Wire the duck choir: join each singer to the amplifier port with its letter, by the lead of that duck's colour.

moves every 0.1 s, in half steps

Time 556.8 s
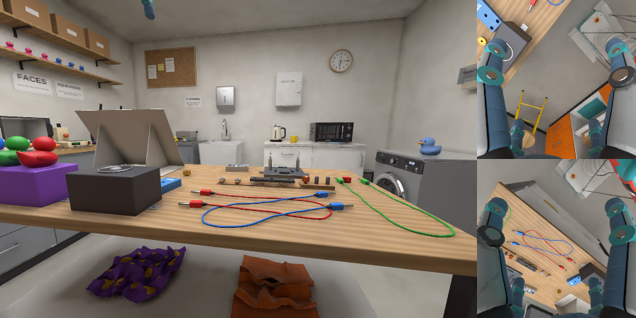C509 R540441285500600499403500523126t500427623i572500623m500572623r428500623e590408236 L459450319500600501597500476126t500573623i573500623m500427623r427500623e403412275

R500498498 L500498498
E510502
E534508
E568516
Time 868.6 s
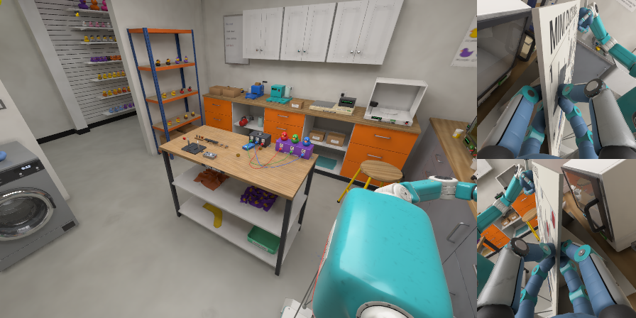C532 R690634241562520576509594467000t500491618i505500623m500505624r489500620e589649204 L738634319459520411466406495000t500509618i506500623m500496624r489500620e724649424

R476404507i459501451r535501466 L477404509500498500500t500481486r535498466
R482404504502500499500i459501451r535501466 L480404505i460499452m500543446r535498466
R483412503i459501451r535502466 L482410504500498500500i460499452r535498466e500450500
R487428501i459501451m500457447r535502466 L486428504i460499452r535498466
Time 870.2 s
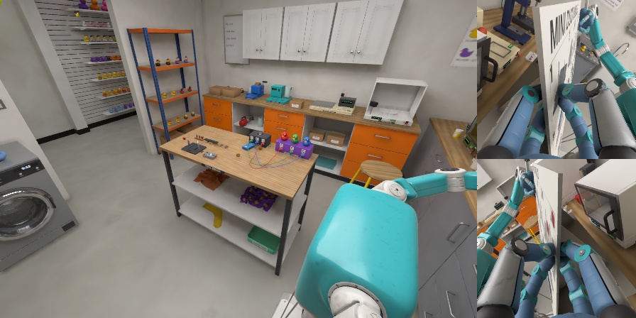C532 R662610243570520569507594467000t500491618i505500623m500505624r489500620e567636214 L719610315450520416466406498000t500509619i505500623m500496624r489500620e722635420

R497498500i459502449r535503466 Li460498450m499543443r535496466 B453499425
Ri459502449r535503466 L502498499i460498450m499543443r535496466 B454498420
Ri459502449r535503466 Lt499484489i460498450m499543443r535496466 B458497420
Rt500516489i459502449r535503466 Li460498449m499543442r535496466 B466495428
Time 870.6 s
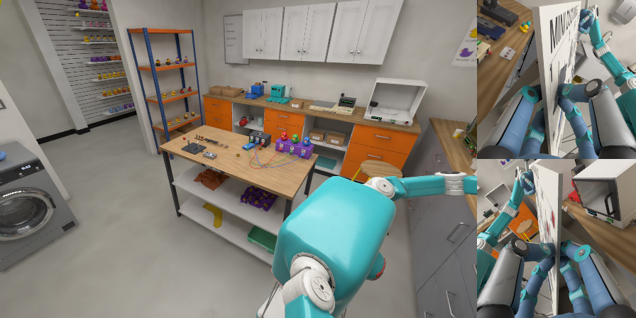C532 R632610248579519558502594466000t500491619i505500623m500505624r489500620e533636233 L698610311438520424466406503000t500509619i506500623m500496624r489500620e717635413

Ri459502448r535503466 Li460498449m499543442r535496466 B478493441
Ri459502448m499457444r535503465 Lt499484490i460498449m499543442r535496466 B490492456
R502500494i459502448r535503466 Li460498449m499543442r535496466 B496492476
R504498498i459502448r535503466 L503500500t499485490i460498449m499543442r535496466 B495492497
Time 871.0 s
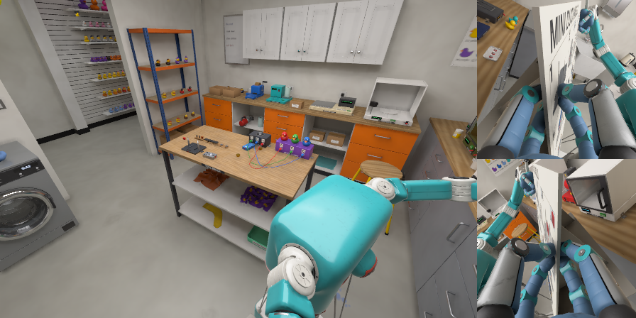C532 R620611246583519551499594466000t500491619i505500623m500505624r489500620e517636243 L691611304433520429466406505000t500509619i506500623m500496624r489500620e717635405

R505494509i459502448r535503466 L503496513i460498449r535496466 B491491509
Rt500515490i459502448m499457444r535503466 Li460498448m499543441r535496465 B487492516
Ri459502448m499457444r535503466 Li460498448m499543441r535496465 B484493517
Ri459502447r535503465 Lt499486491i460498449m499543441r535496466 B480494521
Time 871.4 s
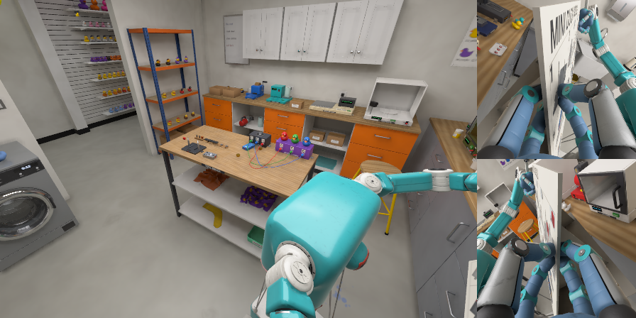C532 R625610256579520558502594466000t500491619i505500623m500505624r489500620e522636243 L691610320439520423466406503000t500509619i505500623m500496624r489500620e709635420

Ri459502447m499457443r535503466 Li460498448m499543441r535496466 B476495527
Ri459502447m499457443r535503465 L497494506501498499500i460498448r535496465 B472497530
Ri459502447m499457443r535503465 Li460498448m499543440r535496465 B469499537
R497496503t500515491i459502447m499457443r535503466 L497496503t499486492i460498448m499543440r535496466 B465500546
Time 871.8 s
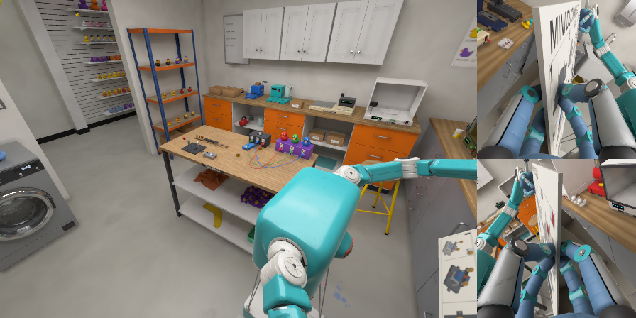C532 R628610271571519567506594467000t500491619i505500623m500505624r489500620e528636245 L686610343449520416466406498000t500509619i505500623m500496624r489500620e693635443

Rt500514491i459502447m499457443r535504466 Lt499487492i460498448m499543440r535495466 B461501556
R500496503498500501500i459502447m499457443r535504466 Lt499487492i460498448m499543440r535495466 B458502566
R497496502i459502447r535504466 L495494504t499487492i460498448m499543440r535495466 B456503575
Ri459502446m499457442r535504465 Li460498448m499543440r535495466 B454504584
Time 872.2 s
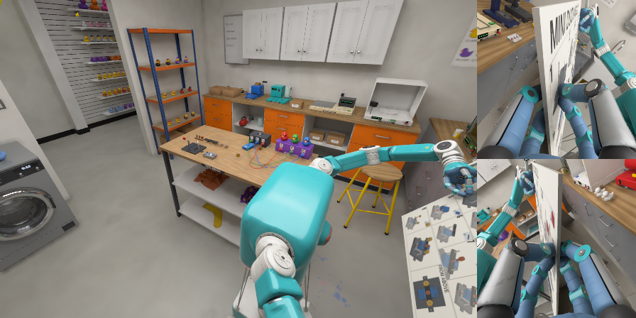C532 R629610293559520578511594468000t500491619i505500623m500505624r489500620e534636251 L675610372463520409466406493000t500509619i505500623m500496624r489500620e667635472

R501498502i459502446m499457442r535504465 L501498502t499487493i460498448r535495466 B451505592
Ri459502446m499457442r535504465 Li460498447m499543439r535495465 B449505602
Rt500513492i459502446m499457442r535504465 Lt499488493i460498447m499543439r535495465 B448506607
R500498500i459502446m499457442r535504465 L498496501i460498447m499543439r535495465 B447507610
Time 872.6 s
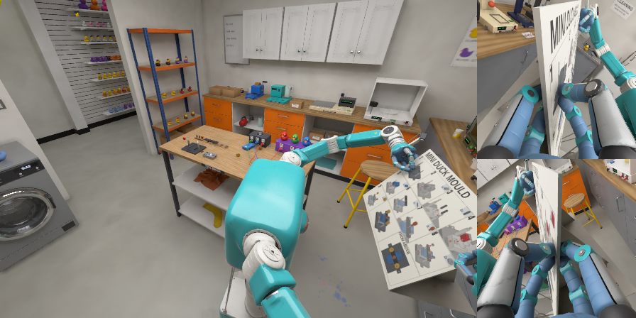C532 R629610320541520589518594471000t500491619i505500623m500505624r489500620e544636258 L656610408483520403469406486000t500509619i505500623m500496624r489500620e627635502

Ri459502446m499457442r535504465 Lt499488493i460498448m499543439r535495466 B446508612
Ri459502446r535504465 Lt499488493i460497448m499543439r535495466 B445510613
R498496500i459502446m499457441r535504465 Lt499488493i460497447m499543438r535495465 B446512612
Ri459502446m499457441r535504465 Lt499488493i460497447m499543438r535495465 B447514611
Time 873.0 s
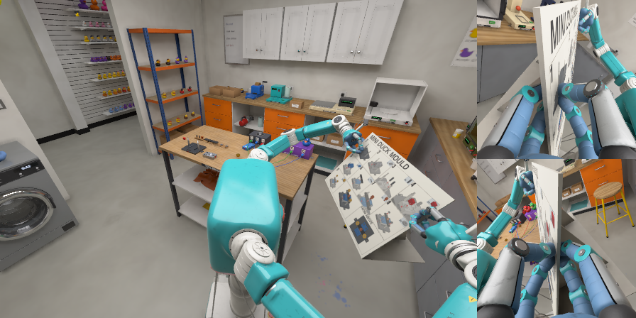C532 R622610350518520596524594476000t500491619i505500623m500505624r489500620e555636269 L626610442508520402473406479000t500509619i505500623m500496624r489500620e576635526

Rt499512493i459502446m499457441r535504465 Lt499488493i460497447m499543438r535495465 B448514613
Ri459502446m499457441r535504465 L500498500t499488493i460497447m499543438r535495466 B448515613
Ri459502446m499457441r535504465 Lt499488493i460497447m499543438r535495466 B449517610
Ri459503446m499457441r535504465 Lt499488493i460497447m499543438r535495466 B450519608
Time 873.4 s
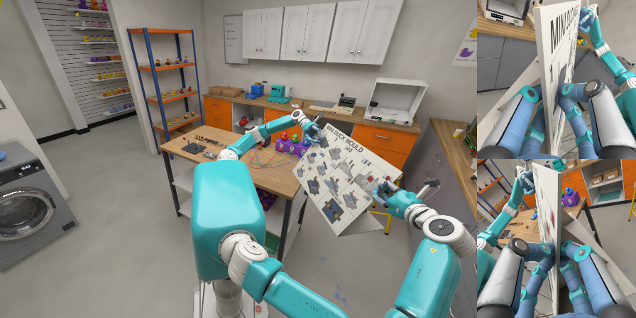C532 R609610378494520598529594483000t500491619i505500623m500505624r489500620e564636283 L591610468531520407479406473000t500509619i505500623m500496624r489500620e521635537

Ri459503446m499457441r535504465 Lt499488493i460497447m499543438r535494466 B452521605
Ri459503445r535504465 Li460497447m499543438r535494466 B453522603
Ri459503445m499457440r535504465 Li460497447m499543438r535494466 B455523599
Ri459503445m499457440r535504465 Li460497447r535494466 B457525594
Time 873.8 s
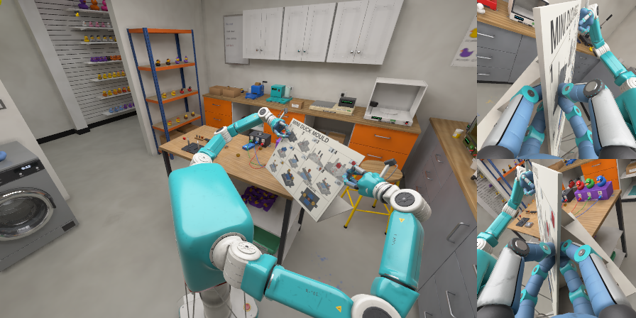C532 R594610398473520594532594489000t500491619i505500623m500505624r489500620e570636296 L557610483550520416485406469000t500509619i505500623m500496624r489500620e473635535

Rt499511494i459503445m499457440r535504465 Lt499489493i460497446m499543437r535494466 B459527590
Ri459503445m499457440r535505465 Lt499489493i460497446m499543437r535494466 B462528586
Ri459503445m499457440r535505466 Li460497446m499543437r535494466 B465530582
R501498498i459503445m499457440r535505465 Lt499489494i460497447m499543437r535494466 B468531576
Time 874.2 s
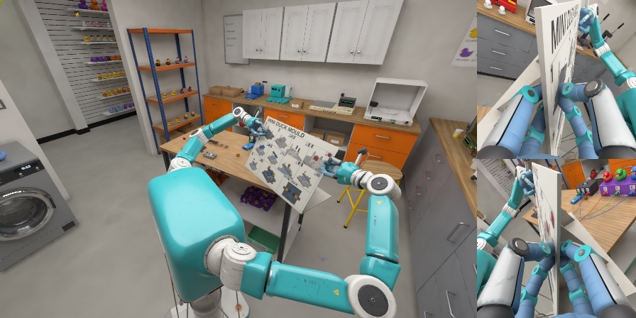C532 R579610412458520589534594495000t500491619i505500623m500505624r489500620e572636308 L529610489563520425491406467000t500509619i505500623m500496624r489500620e436635527

Ri459503445m499457440r535505465 L503498499t499489494i460497447m499543437r535494467 B471532571
Ri459503445m499457440r535505465 Lt499489494i460497447m499543437r535494467 B475534564
Ri459503445r535505465 Li460497446m499543436r535494466 B478535558
Ri459503445m499457439r535505465 L503498500i460497446m499543436r534494467 B482536552
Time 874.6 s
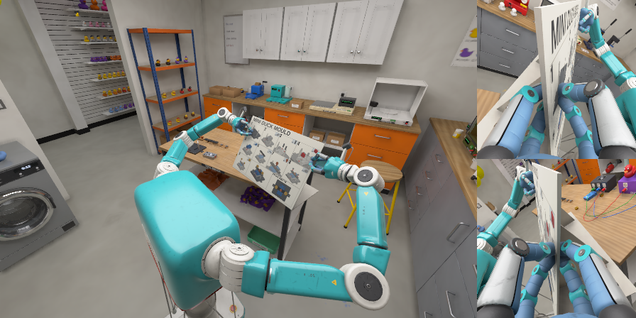C532 R570611419450520584534594498000t500491619i505500623m500505624r489500620e573636315 L513610491570520432494406466000t500509619i505500623m500496624r489500620e415635518

R500496497i459503445m499457439r535505465 Lt499489494i460497446m499543436r534494467 B486537546
Ri459503445m499457439r535505466 Lt499489494i460497446m499543436r535493467 B490538539
Ri459503445m499457439r535505466 Lt499489494i460497446m499543436r535493466 B495539533
Ri459503445m499457439r535505466 Lt499489494i460497446m499543436r535493467 B505540529
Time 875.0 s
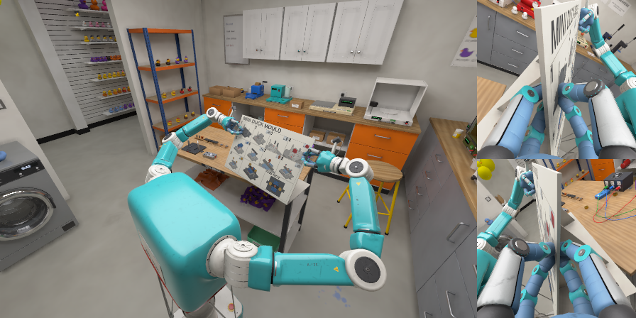C532 R564610430441520578534594502000t500491619i505500623m500505624r489500620e577636325 L500610495577520440498406465000t500509619i505500623m500496624r489500620e400635513

R500500506i459503445m499457439r535505466 Li460497446m499543436r534493468 B519542522
Ri459503445m499457439r535505466 Li460497446m499543436r533493469 B531541523
Ri459503445m499457439r535505467 L507498499i460497446m499543436r534493468 B540542534
Ri459503445m499457439r534505467 Li460497446m499543436r535493467 B544543540
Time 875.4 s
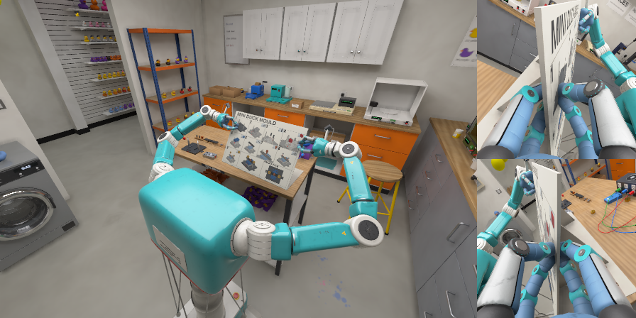C532 R568610459430520569533594507000t500491619i505500623m500505624r489500620e593636355 L494610514585520451503406466000t500509619i505500623m500496624r489500620e392635515

Ri459503445m499457439r535505467 Li460497446m499543436r535493467 B542544538
Ri459503445m499457439r535505466 Li460497446m499543435r535493467 B535545528
Ri459503445m499457439r535505466 Li460497446m499543435r534493467 B525546511
Ri459503445m499457439r535505466 Li460497446m499543435r534493467 B512548492
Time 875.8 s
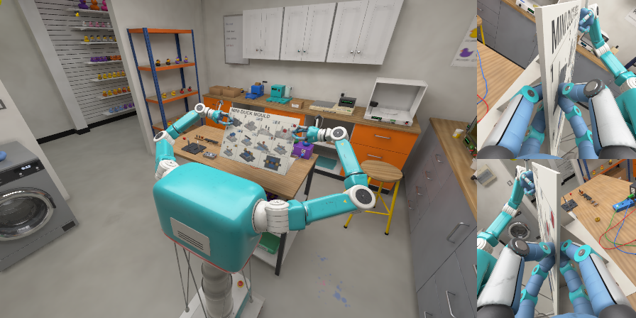C532 R568611486422520559532594511000t500491619i505500623m500505624r489500620e608636390 L488611532591520463507406467000t500509619i505500623m500496624r489500620e385635518

R496492489i459503445m499457439r535505466 L497494490i460497446m499543435r535493467 B509549480
Ri459503444m499457438r535505465 Li460497446m499543435r534492469 B520548481
Ri459503444m499457438r534506468 Lt499487492i461501455m499543433r535491466 B535547483
Ri459503444m499457438r534506468 Lt499487492i461501455m499543433r534490468 B541546480
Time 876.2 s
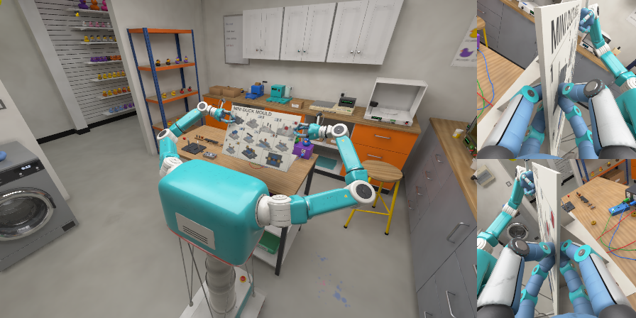C532 R573610495422520559532594511000t500491619i505500623m500505624r489500620e613636398 L493611541591520463507406466000t500509620i505500623m500496624r489500620e389635526

Ri459503444m499457438r534506467 L507502508t499488493i461500454m499543433r534491466 B538546479
Ri459503444m499457438r535506465 Lm499543433r535491465 B526545477
Ri459503444m499457438r535506465 L491488484m499543433r535491464
Ri459503444m499457438r535506466 Lm499543433r535491464
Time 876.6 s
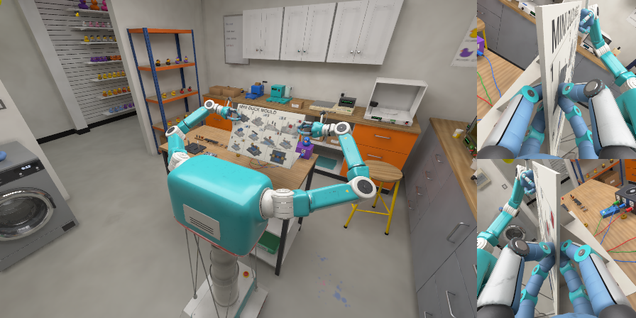C532 R580610496425520563533594509000t500491619i505500623m500505624r489500620e617636403 L503610546588520458505406466000t500509619i505500623m500496624r489500620e397635537

Ri459503444m499457438r535506466 Lm499543433r534490467
Ri459503444m499457438r534506468 Lm499543433r535491464
Ri459503444m499457438r534506467 L492500505m499543433r535490465
Rt500511494i459503444m499457438r535506466 L497496495m499543433r535490466
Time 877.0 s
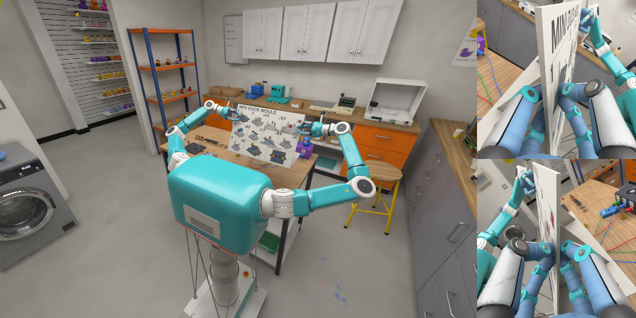C532 R578610500423520561533594510000t500491619i505500623m500505624r489500620e617636404 L500611548590520460506406466000t500509620i505500623m500496624r489500620e397635537

Ri459503444m499457438r535506466 Lm499543433r535490466
Ri459503444m499457438r534506467 Lm499543433r535490465
Ri459503444m499457437r534506467 Lm499543433r535490465
Ri459503444m499457438r535506467 Lm499543433r535490465
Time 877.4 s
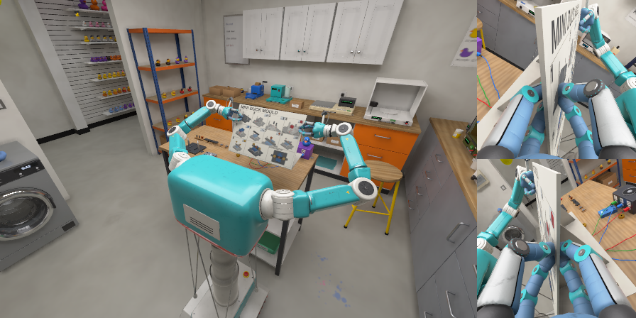C532 R580610498424520562533594509000t500491619i505500623m500505624r489500620e617636402 L502611547589520459506406466000t500509619i505500623m500496624r489500620e399635538

R502506499i459503444m499457437r535506466 L502504499m499543433r535490465 B500500502
R507530515496502500500i459503444m499457437r534506467 L507528515495498503500m499543433r535490465
R512554530492500503500i459503444m499457437r534507468 L514554529493498504500m499543433r535490464
R522574538i459503444m499457437r535506467 L522574535m499543433r535490466
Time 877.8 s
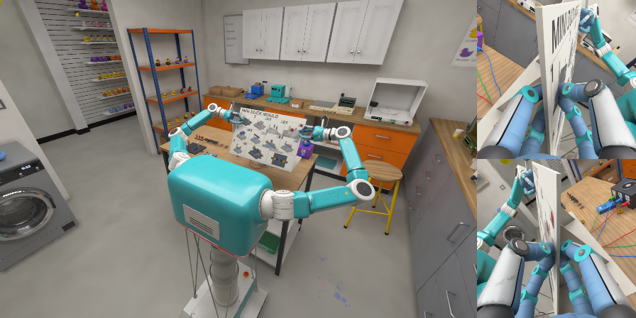C532 R582619502424521562531595507000t500491619i505500623m500505624r489500620e616639403 L504619551589520458507405469000t500509620i505500623m500496624r489500620e400638539

R524584537i459503444m499457437r535506466 L526582538499500503500m499543433r535490465
R522586535500502500500i459503444m499457437r535506466 L525584536m499543433r535490465
R521578534t500510494i459503444m499457437r534507467 L521580534500500500500m499543433r535490464
R517564527499502498500i459503445m499457437r534507468 L517566527m499543433r535490464
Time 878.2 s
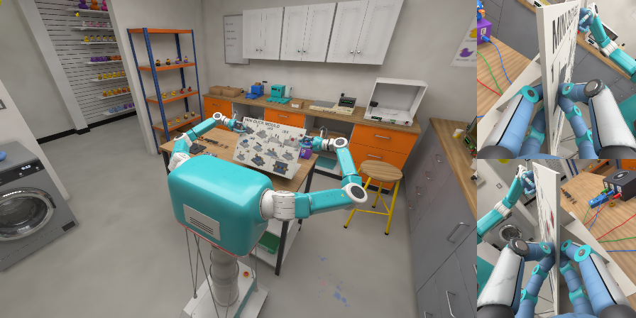C532 R587637510424520562530595507001t500491619i505500623m500505624r489500620e615649409 L509637559588520458507405469000t500509620i505500623m500496624r489500620e406648540

R512550519i459503445m499457437r534507468 L514550519m499543433r535490464
R511544514i459503445m499457437r535507467 L511542514m499543433r535490465
R510542512i459503445m499457437r534507467 L510540512m499543433r535490465
R506534510i459503445m499457437r534507468 L509534511m499543433r535490464
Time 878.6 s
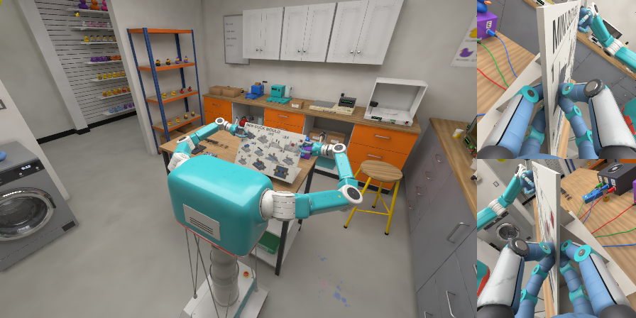C532 R589647514424520562531595507001t500491619i505500623m500505624r489500620e613654412 L512647563588520458507405469000t500509620i505500623m500496624r489500620e410653540

R504528507i459503445m499457437r534507468 L504528507m499543433r535490464
R503524505i459503445m499457436r534507467 L502524503m499543433r535490465
R502520503i459503444m499457436r534507467 L502518503m499543433r535490464
Ri459503445m499457436r534507467 L501508502t499488493m499543433r535490464
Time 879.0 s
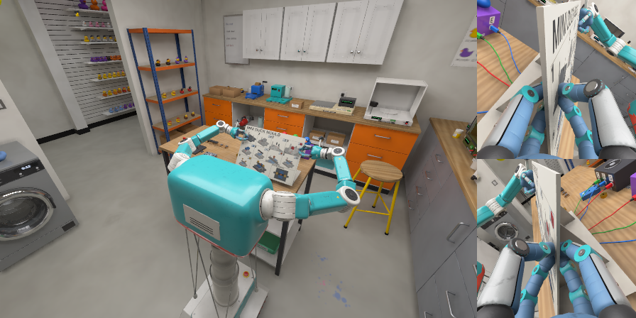C532 R590653515424520562531595507001t500491619i505500623m500505624r489500620e613657413 L513652565589520458507405469000t500509620i505500623m500496624r489500620e412656540

Ri459503445m499457436r534507467 Lt499488493m499543433r535490465
Ri459503445m499457436r534507468 Lt499488493m499543433r535490465
R499496498499502498500i459503445m499457436r534508468 L499496498t499488493m499543433r535490464
Ri459503445m499457436r534508468 L499498498t499488493m499543433r535490464
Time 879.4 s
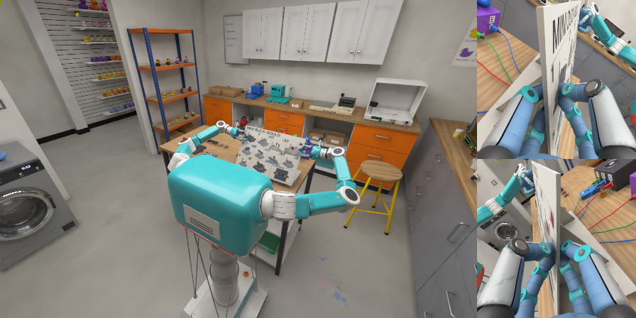C532 R590653515424521562531595506001t500491619i505500623m500505624r489500620e612657413 L513653565589520458507405469000t500509620i505500623m500496624r489500620e412657540

R499500498i459503445m499457436r534508468 L499502498501500502500t499488493m499543433r535490465
R499504498501504497500i459503445m499457435r534508468 L499506498t499488493m499543433r535490464
R499506498i459503445m499457435r534508468 L499506498t499488493m499543433r535490464
R499506498500502500500i459503445m499457435r533508469 L499506498498500501500t499488493m499543433r535490464
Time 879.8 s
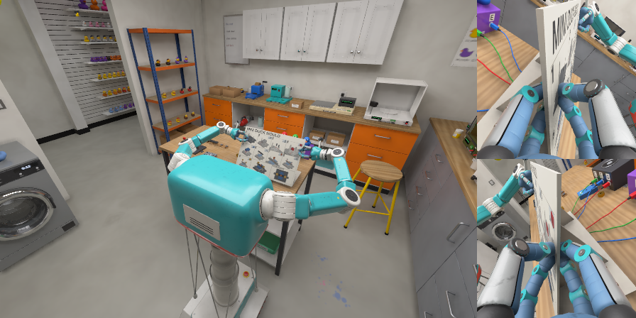C532 R590654515425521563532595506001t500491619i505500623m500505624r489500620e613658413 L513654564588521458507405469000t500509619i505500623m500496624r489500620e412657540

R497506499i459503445m499457435r533508469 L499506498t499488493m499543433r535490464
R498506501i459503445m499457435r533508469 L500506500t499488493m499543433r535490464
R500506500i459503445m499457435r533508469 L500506500t499488493m499543433r535490464
R499506498i459503445m499457435r533508469 L501506497t499488493m499543433r535490464
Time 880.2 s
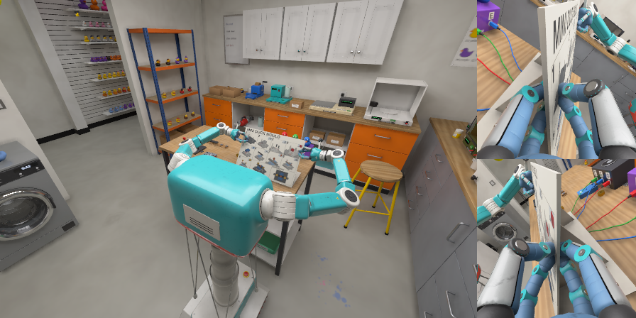C532 R590656515425520563531595506001t500491619i505500623m500505624r489500620e612659413 L513656565588520457507405469000t500509620i505500623m500496624r489500620e413658540

Ri459503445m499457435r533508469 Lt499488493m499543433r534490466
Ri459503446m499457435r533509470 Lt499488493m499543433r534490467
R498496501i459503446m499457435r533509470 L500498500t499488493m499543433r534490466
Ri459503446m499457435r533509470 Lt499488493m499543433r534490467
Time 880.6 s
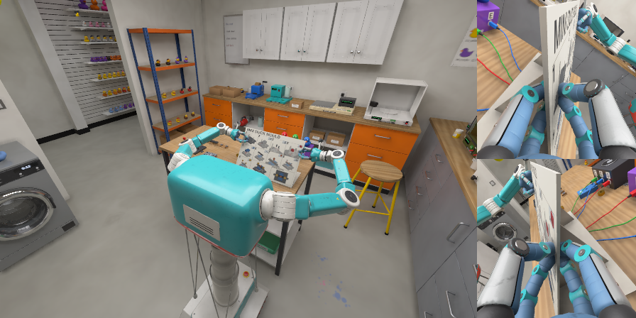C532 R590656515425520563531595506001t500491619i505500623m500505624r489500620e612659413 L513656564588520457507405469000t500509620i505500623m500496624r489500620e413658540

Ri459503446m499457435r533509470 Lt499488493m499543433r535490464
Ri459503446m499457435r533509470 Lt499488493m499543433r535490464
Ri459503446m499457435r533509470 Lt499488493m499543433r535490464
Ri459503446m499457435r533509470 L500498500t499488493m499543433r535490464
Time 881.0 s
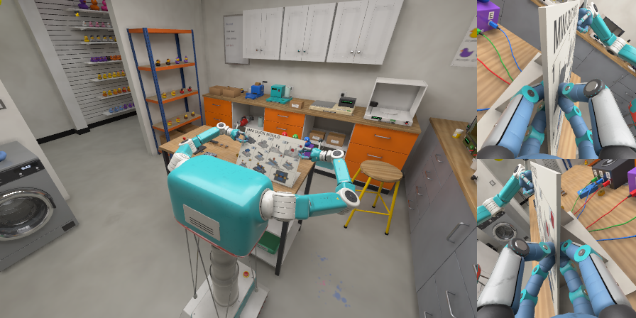C532 R590656515425520563531595506001t500491619i505500623m500505624r489500620e612659413 L513656564588520457507405469000t500509620i505500623m500496624r489500620e412658540

R498498501500500500500t500505497i472502477m498468472r520505486 L500498500500500500500t500494497i475500481m499532472r523494483
Rt500499500i499500500m500499500r501500500 Lt500500499i499500500m500501500r501500500
Rt500498500i501500500m500501500r499500500 Lt500502500i501500500m500499500r499500500
Rt500497500i502500499m500502499r497500500 Lt500503500i502500499m500498499r497500500
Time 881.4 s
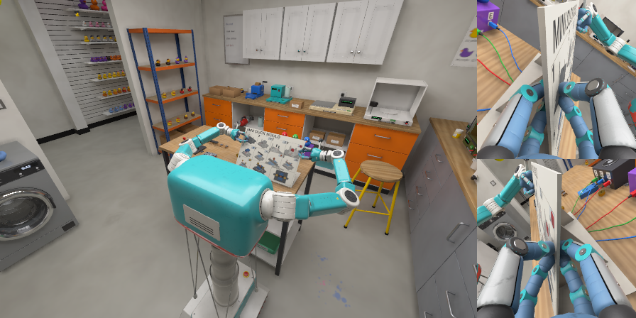C532 R590656515425520562531595507005t500489619i508500624m500507625r489500620e612659413 L513656565588520457507405469004t500511620i508500624m500493625r489500621e413658540

Rt500496500i502500499m500503499r496500500 Lt500504501i502500499m500497499r496500500
Rt500490502i510500499m500511499r490500501 Lt500510501i510500499m500489498r490500501
Rt500485503i515500500m500518499r486500502 Lt500515503i514500500m500482499r485500502
Rt500485503m500515499r490500502 Lt500516502i513500500m500485499r488500502
